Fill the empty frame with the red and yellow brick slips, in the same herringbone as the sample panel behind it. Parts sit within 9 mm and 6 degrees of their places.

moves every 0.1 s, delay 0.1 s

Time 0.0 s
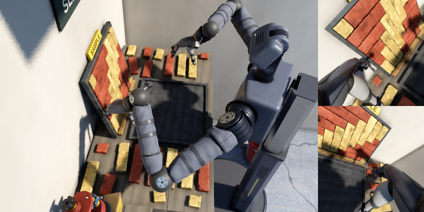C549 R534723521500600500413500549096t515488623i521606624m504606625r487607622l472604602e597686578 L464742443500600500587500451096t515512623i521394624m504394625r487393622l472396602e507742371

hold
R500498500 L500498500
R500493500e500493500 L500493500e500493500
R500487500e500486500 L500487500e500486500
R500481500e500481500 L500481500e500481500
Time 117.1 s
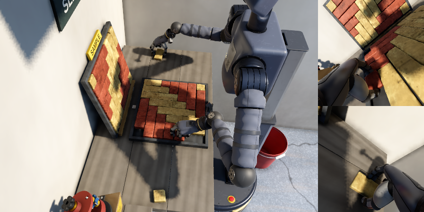C549 R506793621502600500402502521057t516511624i524582626m506583626r490540566l479539560e606741598 L532790455477597502597523489043t515482624i523424625m507424625r490458556l478458551e580734372

Ri500488500m500488500 L500499500t500501500i500499500m500499500r500501500
Rt500503500i500499500m500499500 L500497500t501502500i500498500m500498500r500501500
Rt502519497i499495499m500494497r500500498l500501498 L500495500t501502500i500496500m500497500
Rt503535491i498488497m499487495r500500497l501500497 L500488500t500503500i500496500m500496500
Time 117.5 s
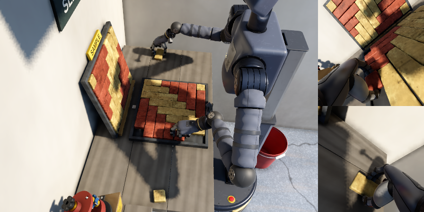C549 R506793621502600500402502521047t514514625i524576626m506576626r490540566l479539560e606741598 L531789455477597502597523489048t515485625i524422625m507422625r490458556l478458551e580734372

R500498500t504541486i498481495m499481493 L499482499t500507500i500494500m500494500r500500503l500502504
R500487500t504539487r500500497l501500497 L491485493500499499500t500504500i500497500m500497500r500501504l500501503
R500475497500499501500t504541485i498477494m500477492r500500497 L482493485500498498500i500499500r500501508l501502506e487485490
R504473484500495501500l500500497 L474498477500497497500t500499500l500500503e484478485
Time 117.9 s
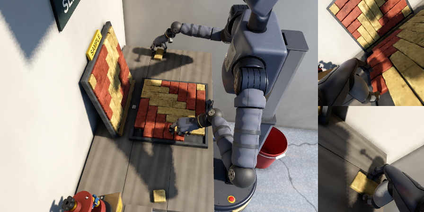C549 R506793621503600500402503521044t515518624i524577625m506577625r490540563l479539557e606741598 L531784454478597502597523489057t515490625i524417625m507418625r490458558l478459553e579732370

R508479467500491500500r500500497l500500498 L469499472500497497500l500500503e485474483
R513488451500486499500 L468499469501497497500t500499500r500500502l500500502
R515496440500483500500r500501497l500501498 L469500467500497496500t500499500r500500502
R517500435499482500500 L471500465500497496500
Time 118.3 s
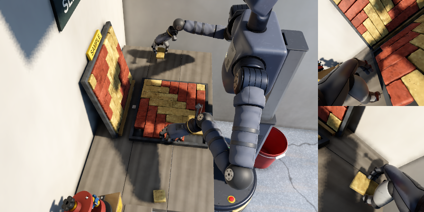C549 R508783612502600500401502512044t515518624i524577625m507577625r490540560l479539554e611739600 L519783444481598502598519493057t515490624i524417625m507417625r490459564l478460557e572721363

R517500435499482500500 L473499463500497497500l501500501
R517500435499481500500r499501499l500501499e510505491 L477499462500497497500
R517500434499481500500 L479500460500497496500l501501501
R517499435500482500500 L483500458500497496500
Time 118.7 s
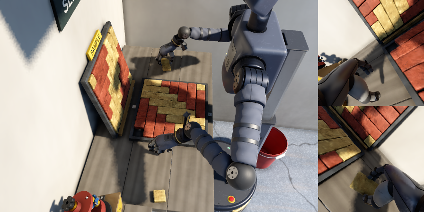C549 R516783580502600501402502481044t515518624i524577625m507577625r490541557l479540552e618740596 L506783427488599501599512498057t515489624i524417625m507417625r490459566l479460559e570709357

R517499435500482500500m498477492r500501499l500501499 L486499457500497497500
R516499435499482500500 L491499457500497497500
R516499436499482499500 L495500456500497496500
R517500436500482499500e489515482 L499500455500497496500
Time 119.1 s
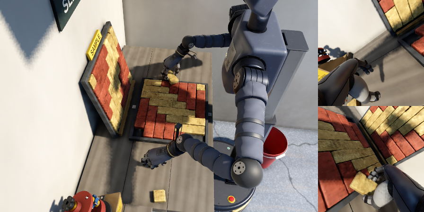C549 R524783552501600501411502455044t515518624i524577625m506577625r490542556l478542551e618744592 L501783408493600501600507502057t515489624i524417625m507417625r490459566l479461559e571695353

R517500436500481500500e488517478 L503500456499497497500
R517499435499481500500 L508500456499497497500
R517499435499482500500 L511500458500497496500
R516499436499482500500 L511500466500498497500
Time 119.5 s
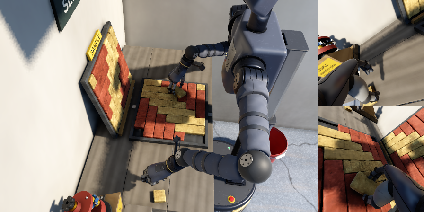C549 R531783524502600502426503432044t515518624i524577625m506577625r490542556l478542551e612751583 L502783389498600500600502507057t515489624i524417625m507417625r490459566l479461559e573682351

R516499436499482500500 L510500475500498498500
R517499436500482500500 L506500487
R517499436500482500500e480513460 L502500495
R517499435499482500500
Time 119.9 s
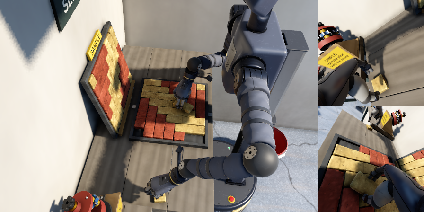C549 R539783497501600502447502415044t515518624i524577625m506577625r490542556l478542551e603757569 L506783378502600500600498509057t515489624i524417625m507417625r490459566l479461559e574674351

R517499435499482499500e468506467
R517499436499482499500e464503467
R516499439499482500500
R514499448499485500500
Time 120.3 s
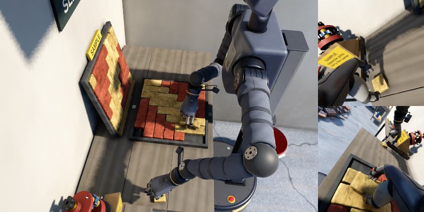C549 R545783472501600503469503405044t515518624i524577625m506577625r490542556l478542551e591760553 L506783378502600500600498509057t515489624i524417625m507417625r490459566l479461559e574674351

R510498461500489500500
R506499480
R502499494499498500500
hold
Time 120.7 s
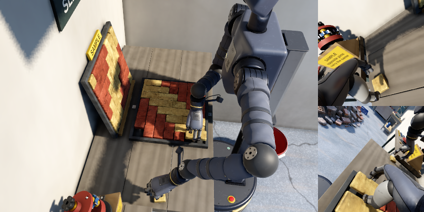C549 R550782452500600503488503401044t515518624i524577625m506577625r490542556l478542551e585760541 L506783378502600500600498509057t515489624i524417625m507417625r490459566l479461559e574674351

hold
hold
hold
R499506501 L500508500500500499500
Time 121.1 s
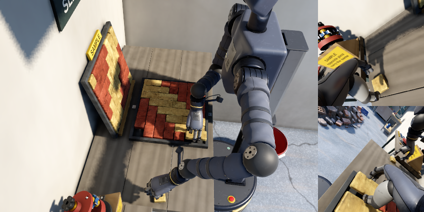C549 R551782451500600502489502401044t515518624i524577625m506577625r490542556l478542551e585760541 L506783378502600500600498509057t515489624i524417625m507417625r490459566l479461559e574674351

R498512502 L500516501
R498511501 L500518501
R499507500 L501516500
R499503502 L501513500
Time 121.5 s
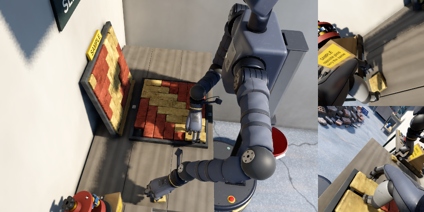C549 R550786452500600502489502401044t515518624i524577625m506577625r490542556l478542551e585760542 L506788378503600500600497509057t515489624i524417625m507417625r490459566l479461559e574679351

R498502503 L501510500
R498502502504500499500 L500506500
R499503500508500498500 L500504501
R500503497509500499500
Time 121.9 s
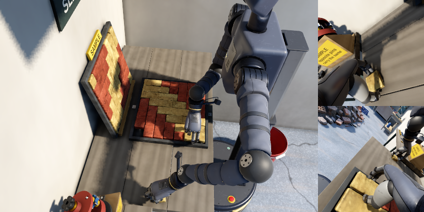C549 R549788453501600504489504401044t515518624i524577625m506577625r490542556l478542551e584760542 L506792378503600500600497509057t515489624i524417625m507417625r490459566l479461559e573683351

R500502497508501499500e488497490 L500501499
R500500499505500499500
R500500501502500500500 L500500501
hold
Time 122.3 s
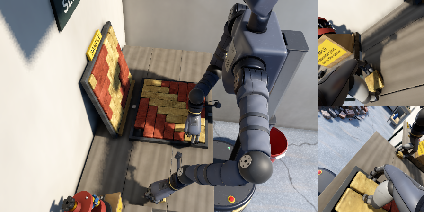C549 R549788452502599515489515402044t515518624i524576625m506576625r490542556l478542551e580759537 L506793378503600500600497509057t515489624i524417625m507417625r490459566l479461559e573684351

hold
Rt502532491i498483497m500483495r500501499e496499502 Lt500496500i500504500m500504500
R500499500t500511498i499494499m500494499r500501500e492498503 Lt500488500i500512500m500512500
R500498500t500499500i500501500m500501500r500499500e490498504 Li500512500m500512500
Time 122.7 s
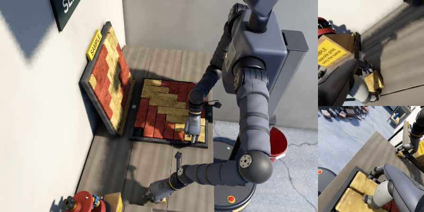C549 R549788452502599515489515402044t515518624i524576625m506576625r490542556l478542551e579759538 L506793378503600500600497509056t515489624i524417625m507417625r490459566l479461559e573684351

R500496500t500498500i500502500m500502500r500499500e489497504 Lt500500499i501500500m500501500
R500488500t500497500i500503500m500503500e484495504 Lt501484497i499504499m499505498r500500498l500500499
R499481503t500497500i500504500m500504500e481494505 L501498500t503468491i498511497m499511495r500500497l500500497
R496485516t500493500i500505500m500505500r500499502l500498504e487496515 L500487500t504459487i498519496m499518493
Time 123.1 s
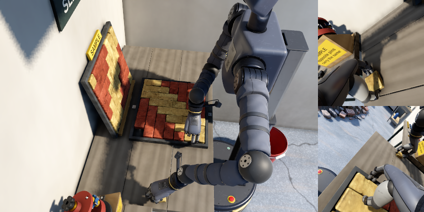C549 R549786452502599516489516402049t515515624i524579625m506579626r490542556l478542551e574757540 L506793378503600500600497509047t515485624i524423625m507423626r490460566l479461559e573684351

R493492532499500500500t500496500i500502500m500502500r500499506l500499503 L499476502r500500497
R489495548r500499505l501498506 L497474511t503460487i498522495m500522493r500500497l501499498
R486495559498500500500t500501500 L494479523500502500500l501499498
R485495563498500500500r500501504l500500503 L490488533500503500500r500500497l501499498
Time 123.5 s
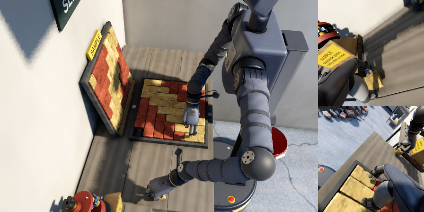C549 R547782461502599515489515402058t515510625i524583625m506583626r490540560l478540554e571756551 L506787378503600500600497509044t515482624i524423625m506423625r490460563l479461557e574678351

R485495562498500500500l500500502 L487496539500503500500m499521493l500500498
R484494561498500500500l500500502 L486500541500503500500
R484494561498500500500r500500502 L486500542500503500500t504459486r500499497l500500498
R485495562 L486499542500503500500
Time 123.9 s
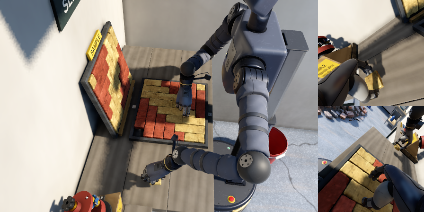C549 R540779488501599511489511401056t515511625i524582625m506582626r490541564l478540558e575751576 L501783393503600500600497506044t515483624i523424625m507424625r490460560l479460554e572687352

R486495563499500500500r500499501e517474548 L486499542500503501500e486537511
R485495563498500500500e522476541 L486500542500503501500r500499498l500499499
R485495562498500500500e522474537 L487500542500503500500
R485495562498500500500e519470534 L487500542500503500500
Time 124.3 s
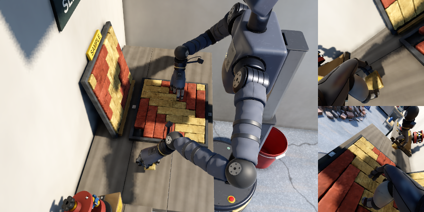C549 R533777518501600508489508401056t515511625i524582625m506582626r490540566l478539559e582740597 L494783413502600500600498501044t515483624i523424625m506424625r490459557l479460552e567703356

R485494562498500500500 L486500542500503500500m499520493r499499499l500499499
R485495562498500500500 L487500542500503500500
R485495562 L487499541500503500500
R485495562499500500500 L486499541500503501500
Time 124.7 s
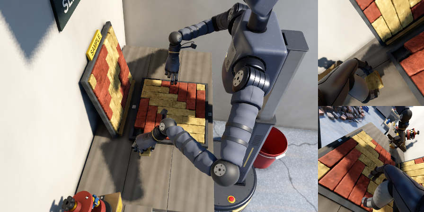C549 R526774544501600505489505401056t515511625i524582625m506582626r490540566l478539559e590727611 L488783431503600500600497496044t515483624i523424625m506424625r490458556l478458551e558718366

R485494561498500500500 L486500541500503501500
R485494562498500500500 L487500542500503500500
R485495560498500500500 L487499540500503500500e477516531
R488496550 L489499534e480510526
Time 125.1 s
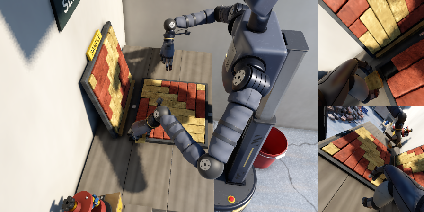C549 R519772571500600502488502401056t515511625i524582625m506582626r490540566l478539559e593717617 L482783449502600499600498491044t515483624i523424625m506424625r490457556l478458551e549729379

R492497537499500500500 L492499525500502500500e486507520
R495497519 L496499513
R499499505
hold
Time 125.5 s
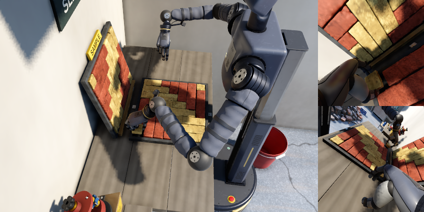C549 R515770587500600499488499401056t515511625i524582625m506582626r490540566l478539559e592715618 L479783460502600499599497489044t515483624i523424625m506424625r490457556l478458551e543732387

R501500499
L501501500
L500506500501500500500
L500511500
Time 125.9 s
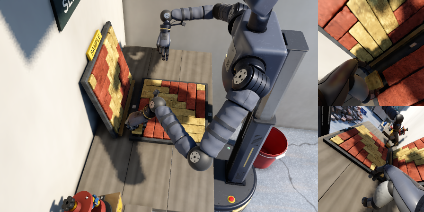C549 R515770587500600500488500401056t515511625i524582625m506582626r490540566l478539559e592715618 L479783460502600499599498489044t515483624i523424625m506424625r490457556l478458551e543733387

L500510500
L501507500
L502503502
L503502503
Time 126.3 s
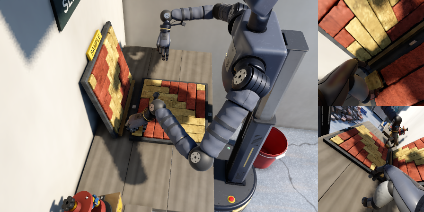C549 R515770587500600500488500401056t515511625i524582625m506582626r490540566l478539559e592715618 L479787460502600500599498489044t515483624i523424625m506424625r490457556l478458551e544734388

L502503502499499496500
L500504501499499492500
L497503500499500491500
L497502500499500492500
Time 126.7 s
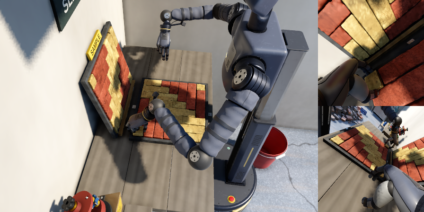C549 R515770588500600500488500401056t515511625i524582625m506582626r490540566l478539559e592715618 L479788461508600499599492489044t514483624i523424625m506424625r490457556l478458551e543734390

L499500500499500495500
hold
hold
hold
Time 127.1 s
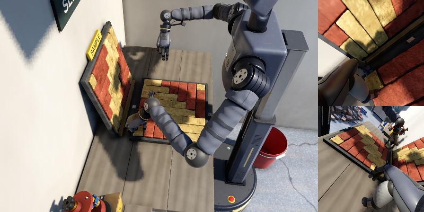C549 R515770588500600500488500401056t515511625i524582625m506582626r490540566l478539559e592715618 L479789461516599498598484489044t514483624i523424625m506424625r490457556l478458551e540734391

L500500500t502478495i500511498m500511497
L500499500t500499500i500500501m500501500
L500498500t500501500i500498500m500499500
L500496500t500502500i499497500m500497500
L500488500t500503500i500497500m500497500
L500481497t500507500i500494500m500494500r500501502l500501501
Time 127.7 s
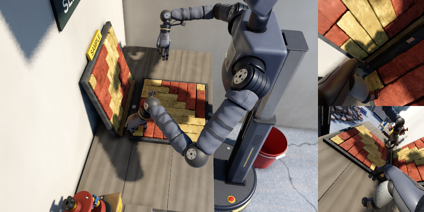C549 R515770588500600500488500401056t515511625i524582625m506582626r490540566l478539559e592715618 L479787461516599498598484489049t514485624i523421625m506421625r490457556l478458551e540733391

L501482485501500501500t500505500i501496500m500496500r501503503l501503503
L500486470501500503500t500502500i500499500m500498500r500502506l500501504e510484472
L500485454501500505500i500501500r500501504l501501503
L500483444501500506500t501499500i500501500m500501500r500500503l501500506
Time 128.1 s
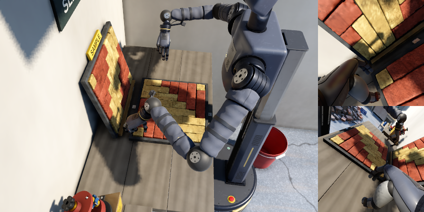C549 R515770588500600500488500401056t515511625i524582625m506582626r490540566l478539559e592715618 L479781455513599499599486489058t514490624i523417626m506417625r490460559l478460553e542729385

L501482440501500506500r500500502
L501482442500500507500r500500502
L500485452500500506500r500500502
L500489465501500504500r500500502
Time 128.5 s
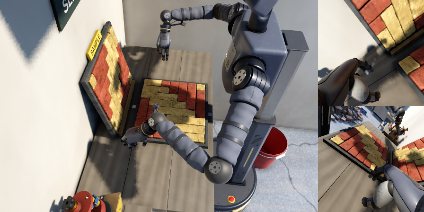C549 R515770587500600500488500401056t515511625i524582625m506582626r490540566l478539559e592715618 L479772427502600499599498489057t515489624i523418626m506418625r490460563l479461559e554716366

L500494481r500500502
Lr500500502
L499500500
hold
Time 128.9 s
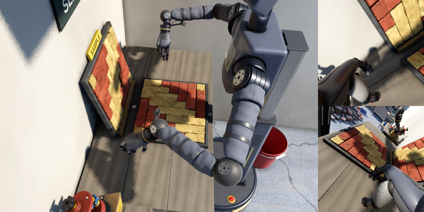C549 R515770587500600500488500401056t515511625i524582625m506582626r490540566l478539559e592715618 L479770421500600501599500489056t515489624i523418626m506418625r490460565l479460559e559708360

L500500500
hold
hold
hold
